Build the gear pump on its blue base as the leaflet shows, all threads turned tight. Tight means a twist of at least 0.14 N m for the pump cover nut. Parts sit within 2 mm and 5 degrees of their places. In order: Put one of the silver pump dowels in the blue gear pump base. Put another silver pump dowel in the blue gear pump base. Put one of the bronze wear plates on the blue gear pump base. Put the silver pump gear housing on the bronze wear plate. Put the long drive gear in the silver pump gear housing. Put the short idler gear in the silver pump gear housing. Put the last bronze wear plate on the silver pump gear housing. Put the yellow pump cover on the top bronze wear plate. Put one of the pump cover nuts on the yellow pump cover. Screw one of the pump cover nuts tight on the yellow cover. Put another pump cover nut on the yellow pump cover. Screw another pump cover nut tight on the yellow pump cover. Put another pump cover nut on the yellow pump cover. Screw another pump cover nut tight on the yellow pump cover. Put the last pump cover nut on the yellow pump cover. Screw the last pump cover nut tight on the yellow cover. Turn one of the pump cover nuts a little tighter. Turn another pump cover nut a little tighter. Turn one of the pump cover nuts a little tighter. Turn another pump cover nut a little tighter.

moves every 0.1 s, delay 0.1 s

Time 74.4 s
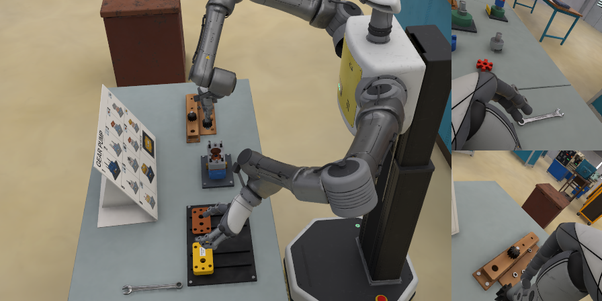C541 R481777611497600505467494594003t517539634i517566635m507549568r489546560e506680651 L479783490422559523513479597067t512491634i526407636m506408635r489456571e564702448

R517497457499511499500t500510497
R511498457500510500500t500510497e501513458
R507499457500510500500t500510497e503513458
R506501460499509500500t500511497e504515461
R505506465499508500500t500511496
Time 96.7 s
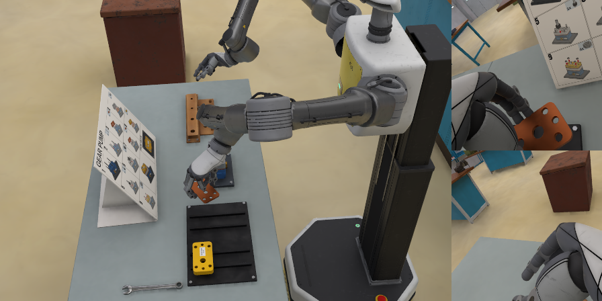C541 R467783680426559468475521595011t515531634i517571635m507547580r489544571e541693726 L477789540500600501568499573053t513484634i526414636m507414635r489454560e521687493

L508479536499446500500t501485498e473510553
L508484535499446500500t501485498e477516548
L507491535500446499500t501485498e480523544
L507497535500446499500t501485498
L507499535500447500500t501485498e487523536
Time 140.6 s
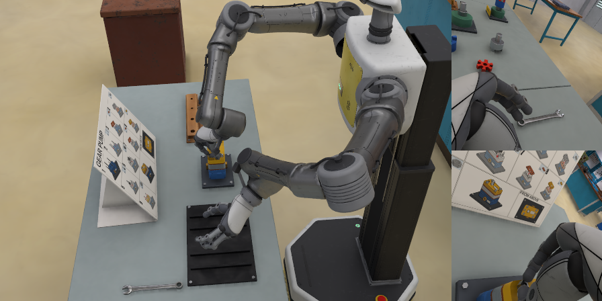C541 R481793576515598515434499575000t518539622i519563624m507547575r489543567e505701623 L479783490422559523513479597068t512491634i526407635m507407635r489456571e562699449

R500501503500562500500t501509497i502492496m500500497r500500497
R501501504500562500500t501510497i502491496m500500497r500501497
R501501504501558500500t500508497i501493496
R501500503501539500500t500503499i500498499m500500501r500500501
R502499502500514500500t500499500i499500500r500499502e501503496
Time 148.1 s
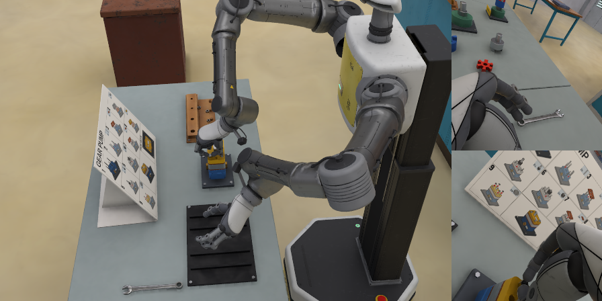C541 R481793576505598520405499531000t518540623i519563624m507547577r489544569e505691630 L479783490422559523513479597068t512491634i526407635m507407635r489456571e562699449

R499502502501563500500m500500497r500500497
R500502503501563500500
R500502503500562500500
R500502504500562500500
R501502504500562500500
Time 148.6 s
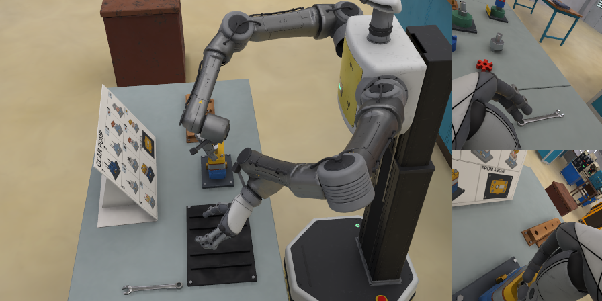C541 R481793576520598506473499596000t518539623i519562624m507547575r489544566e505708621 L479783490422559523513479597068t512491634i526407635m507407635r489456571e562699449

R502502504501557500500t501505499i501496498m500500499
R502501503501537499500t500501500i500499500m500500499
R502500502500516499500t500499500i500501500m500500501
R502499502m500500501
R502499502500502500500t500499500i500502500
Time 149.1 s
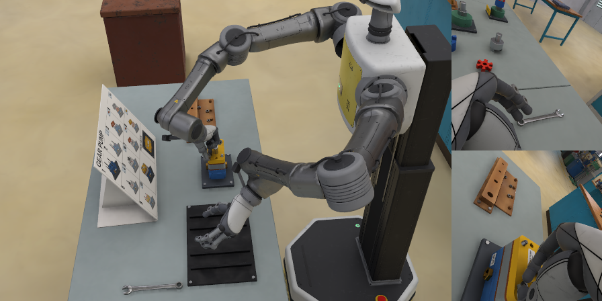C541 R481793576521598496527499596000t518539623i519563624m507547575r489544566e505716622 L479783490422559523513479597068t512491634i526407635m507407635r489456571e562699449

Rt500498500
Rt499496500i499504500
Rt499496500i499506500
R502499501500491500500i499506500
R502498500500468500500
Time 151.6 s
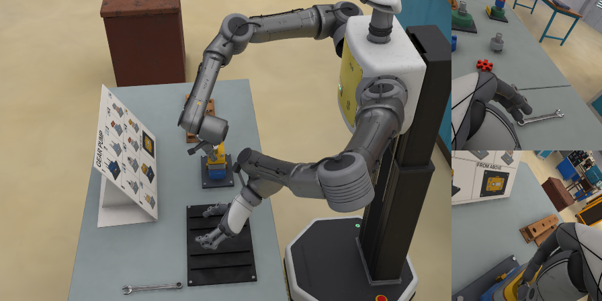C541 R481793576520598506478499597000t518540622i519563624m507547573r489544565e505709621 L479783490422559523513479597068t512491634i526407635m507407635r489456571e562699449

R501500504500553500500t501506498i501495498m500500499
R502499504501532500500t500501500i500499500m500500501r500500501
R502498503500504500500t500499500i500501500
R502497501500472500500
R502497500500450500500t500499500i500502500
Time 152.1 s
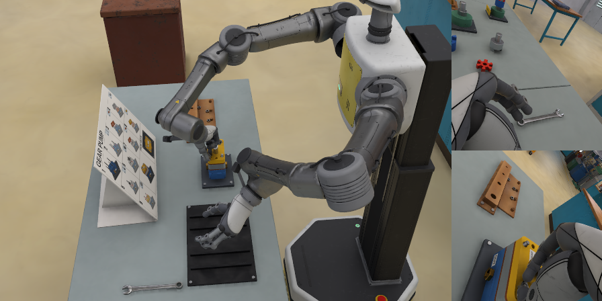C541 R481793576521598501499499600001t518538622i519564624m507547573r489544565e505714621 L479783490422559523513479597068t512491634i526407635m507407635r489456571e562699449

R502498499500440500500t500499500i500502500e503466496
R502498499500439500500t499496500i499503500m500500502r500499502
R503498500500439501500m500500505r500499504
R503498501500439501500m500500505r500500504
R503499501499439500500m500500502r500500504
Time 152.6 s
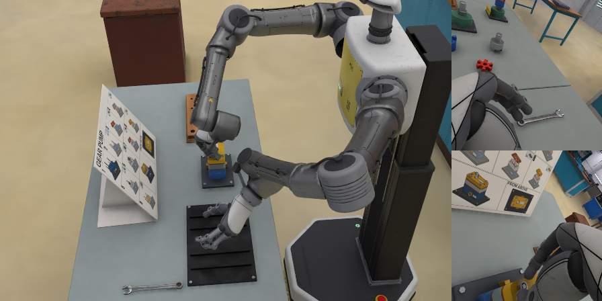C541 R481793576510598519416498554006t517535622i518567624m507547577r489543569e505696625 L479783490422559523513479597068t512491634i526407635m507407635r489456571e562699449

R503500500499439500500t501504500i501496500m500500503
R503501501499439500500t501505500i501494500
R503501502499449500500t501505500
R503500502499472500500t501505500
R501501501499502500500t501502500i500500499
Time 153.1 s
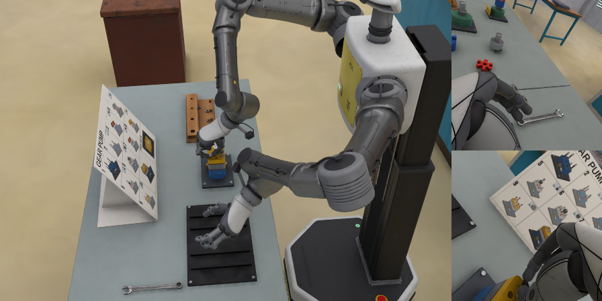C541 R481793576491598520406498467000t518540623i519564625m507546580r489543571e505686640 L479783490422559523513479597068t512491634i526407635m507407635r489456571e562699449

R500501500499532500500t500503499i500495498m500501500
R499501500500552500500t500504498i501493497m500500497r500501498
R498501501500561500500t500505498r500500497
R499501502500563500500t500505498m500500496r500500497
R499501503500562500500t501506498m500500497r500500497
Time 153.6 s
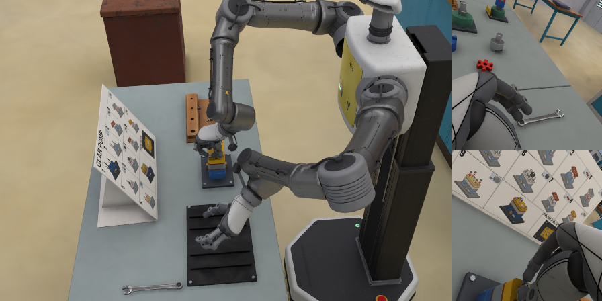C541 R481793576510598518417498555000t518539622i519563624m507547576r489543568e505696627 L479783490422559523513479597068t512491634i526407635m507407635r489456571e562699449

R500501503500562500500t501507497i501493497m500500497r500500497
R500501504500562500500t501508497m500500497r500500497
R501501504500562500500t501509497i501492497m500500497r500501497
R502501504500562500500t501510496i501491496m500500497
R502500504500554499500t501506498i501495498m500500499r500500499e500528499
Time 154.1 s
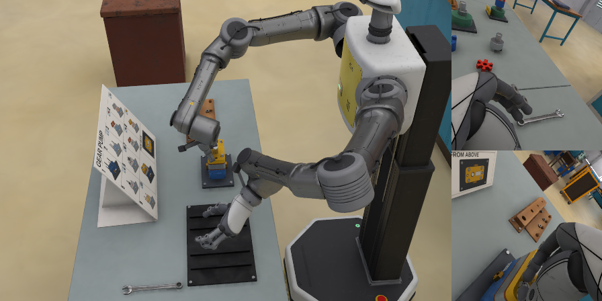C541 R481793576520598499509499600000t518538622i519562624m507547571r489544564e505713621 L479783490422559523513479597068t512491634i526407635m507407635r489456571e562699449

R502498503500532499500t500501500i500499500m500500501r500499501e501513499
R502496502500513500500t500499500i500501500m500500502
Ri500502500
Rt500499500r500500501
Rt500497500i500503500m500500502r500500502
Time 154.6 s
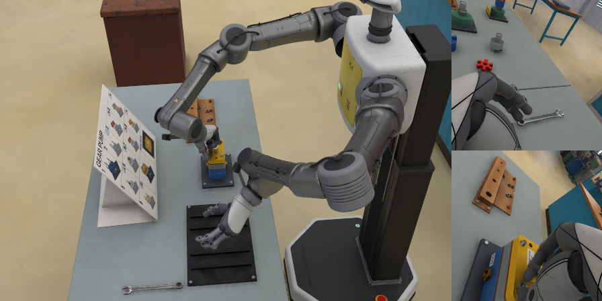C541 R481793576520598495528499596002t517537623i519564624m507547573r489543565e505715622 L479783490422559523513479597068t512491634i526407635m507407635r489456571e562699449

Rt499496500i499505500
Rm500500503r500500503
Rm500500504r500500503
Rr500500503
hold
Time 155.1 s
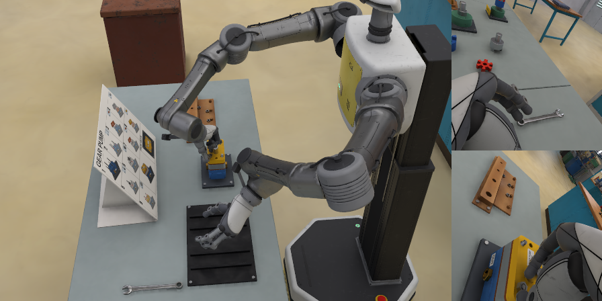C541 R481793576520598495528499596008t517533623i518568624m507547578r489543569e505715621 L479783490422559523513479597068t512491634i526407635m507407635r489456571e562699449

hold
R502499501500475500500t500502500i500499500m499500502r500500502
R502499500500451500500t500501500i500498500
R503498499500439500500
R502498499500438501500i500499500
R502498500500439501500
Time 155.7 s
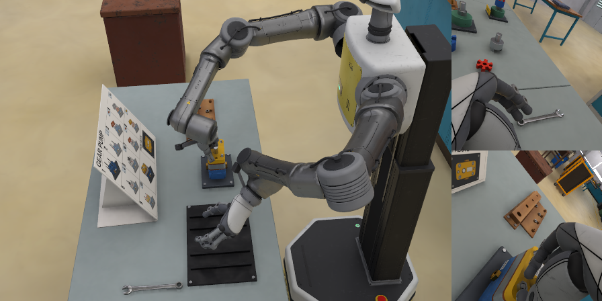C541 R481793576519598509463499593006t517534623i518567624m506546580r489543572e505703621 L479783490422559523513479597068t512491634i526407635m507407635r489456571e562699449

R502498500500439501500
R503499500500439500500
R503500501500439500500t500502500i500498500
R503501501499439500500t501506500i501495500
R504501501499443500500
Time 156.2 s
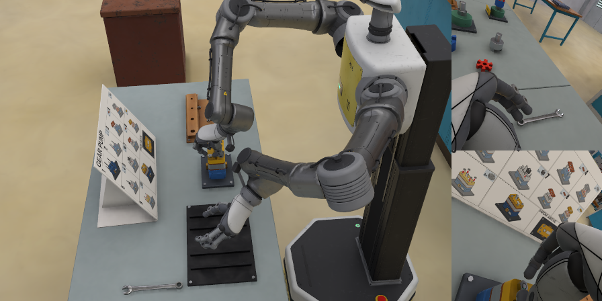C541 R481793576501598522400499510005t517535623i518567624m506546580r489543572e505688633 L479783490422559523513479597068t512491634i526407635m507407635r489456571e562699449

R503501502499464500500t501506500i500494500
R502500502499491500500t500503500i499499500
R500500501499523500500t500504498i500495497m500501500r500500499
R499501501499547500500t500505497i501494496m500500497r500500497e502518468
R498501501500559500500t500506497i501493497
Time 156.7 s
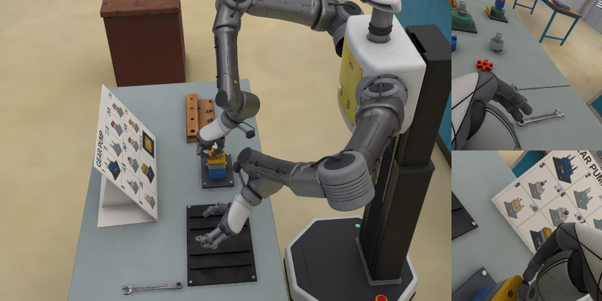C541 R481793576496598520401498488000t518540623i519564624m506547580r489543571e505688633 L479783490422559523513479597068t512491634i526407635m507407635r489456571e562699449

R499501501500562500500t501507498m500500496r500500497
R499501502500562500500t501509497m500500497r500500497
R500501503500562500500t501510497i501493498m500500497r500500497
R500501503500562500500t501510496m500500497r500500497
R501502503500562500500
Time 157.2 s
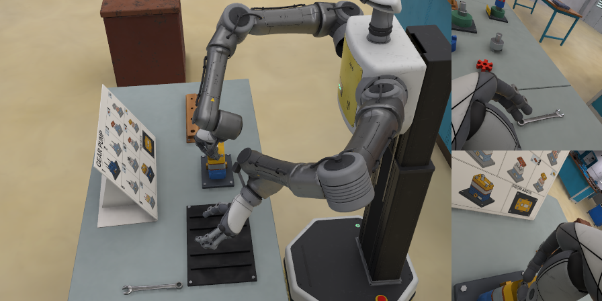C541 R481793576517598511452499588000t518539623i519561623m507547574r489543566e505704621 L479783490422559523513479597068t512491634i526407635m507407635r489456571e562699449

R501502503500562500500t501511496m500501497r500501498
R501502503500558500500t501508497i501495498
R501501503500539499500t500503499i500498499m500500501r500500501
R502499503500513499500t500499500i500501500
R502498501500480500500
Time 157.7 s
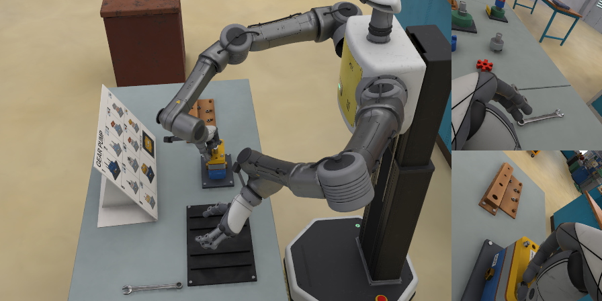C541 R481793576521598496525498597000t518538623i519561623m507547572r489544565e505716621 L479783490422559523513479597068t512491634i526407635m507407635r489456571e562699449

R502498500500454501500t500499500
R502497499500442501500t500499500i500502500
R502497499500439500500t499495499i499505500m500500502r500500502
R502498500500439500500t499496499i499504500r500500503
R502499500500439500500t500498499m500499504r500500504
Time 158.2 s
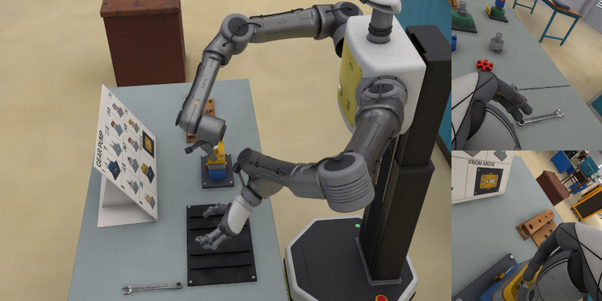C541 R481793576515598515435499576007t517534623i518567623m507547574r489544567e505701622 L479783490422559523513479597068t512491634i526407635m507407635r489456571e562699449

R503499500500439500500m500499504r500500503
R503499500499439500500t500502500i500499500m500500505r500500503
R503501501499439500500t501505500i501496500m500501503e498474533
R504502502499444500500
R503501502499465500500t501505500i501495500
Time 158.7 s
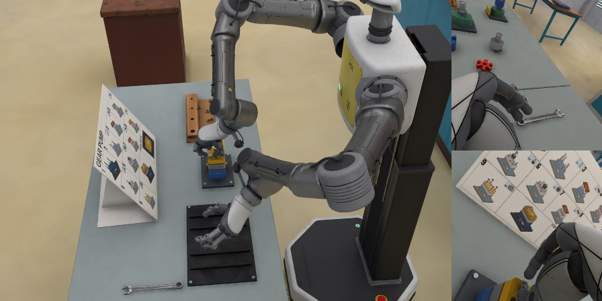C541 R481794576494598521402499478002t518538622i519565624m507547580r489544571e505686636 L479783490422559523513479597068t512491634i526407635m507407635r489456571e562699449

R501500502498492500500t501505500i499500500
R499500501499523500500t501505500
R499500500499547500500t500502499i500498499
R499500500500560500500t500504498i501493498m500500498r500500498
R499500501500558500500i501494498m500500497r500500497
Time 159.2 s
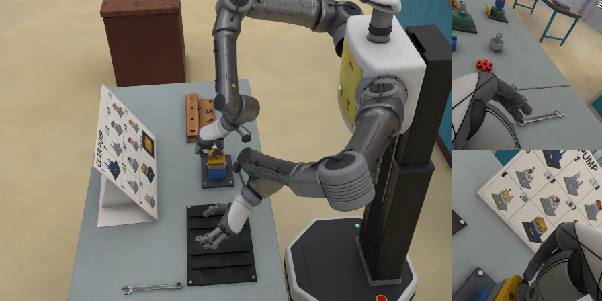C541 R481794576500598520400498509000t518540623i519564624m507547580r489544571e505691630 L479783490422559523513479597068t512491634i526407635m507407635r489456571e562699449

R500500501500538500500t500505498m500500497r500500497
R501501502500516500500t500505498m500500497r500500497
Rm500500497r500501497
Rt500506499i501495498m500500497
R501500502501505500500t500506498i501494497m500501497r500501498
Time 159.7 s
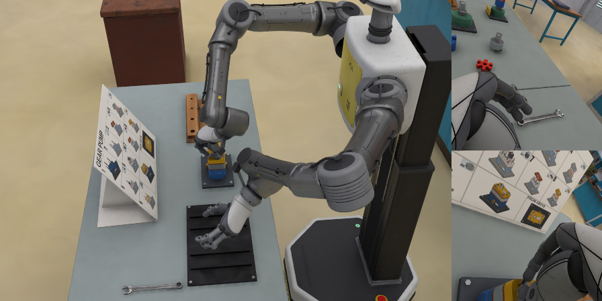C541 R481794576509598518414499550000t518540622i519563624m507547574r489545566e505696625 L479783490422559523513479597068t512491634i526407635m507407635r489456571e562699449

R500501502500525500500t500507498i501493497r500501498
R499501503500547500500t500508497i501492496m500501498r500501498
R499501503500559500500t500509497m500500498r500501498
R500501503500561500500t501510497i502491496m500500497r500500498
R500501504500561500500t501510497r500500498
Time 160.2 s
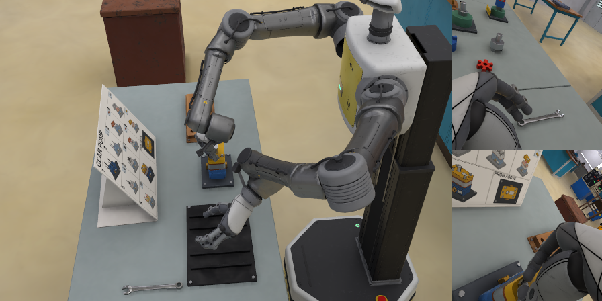C541 R481793576519598509462499592000t518540622i519563624m507548571r489546563e505708620 L479783490422559523513479597068t512491634i526407635m507407635r489456571e562699449

R501501504500558500500t500508498i501493497
R501500504500539500500t500503499i500498499m500500501r500500501
R501499503500514500500t500500499i499500500
R502498502500480500500t500499500i500501500
R502497501500454500500i500502500m500500501
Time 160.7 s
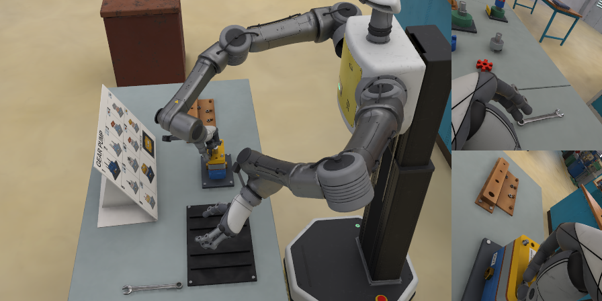C541 R481793576521598496523499597000t518539622i519563624m507548570r489546563e505715621 L479783490422559523513479597068t512491634i526407635m507407635r489456571e562699449

R502497499500442500500t500499500i500502500
R502497499500439501500t500497500i500503500
R502498500500439501500m500499503r500499503
R502498500500439501500t500497500m500499506r500499505
R503499500500439500500m500500506r500499506e500468519
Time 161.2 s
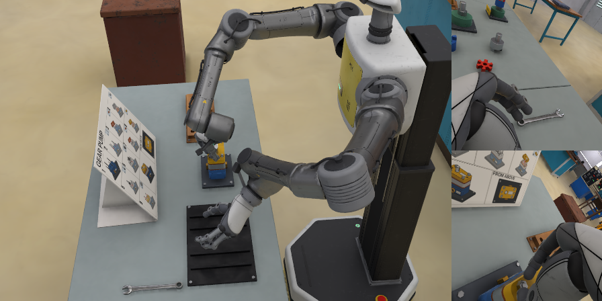C541 R481793576513598516427498568005t517536622i519567624m507547573r489545565e505698624 L479783490422559523513479597068t512491634i526407635m507407635r489456571e562699449

R503500500500439500500t500502500i500498500m500500506r500499506
R504501501499439500500t501505500i500495500
R504501502499443500500i500495500
R503501502499464500500t501505500i501495500
R501500502499492500500t501505500i500500499
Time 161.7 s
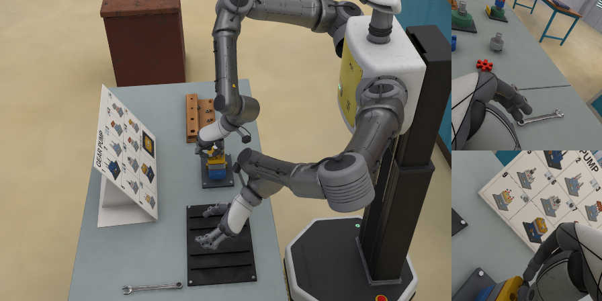C541 R481794576491598520405498468000t518540622i519564625m507547580r489544572e505686639 L479783490422559523513479597068t512491634i526407635m507407635r489456571e562699449

R500500500499524499500t500501500i500498499
R499501500499548499500t500504498i500494497m500500499r500500499
R498501500499560500500t500504498i501493498m500500497r500500497
R498501502500562500500m500500497
R499501503500562500500t501507498m500500497r500500497
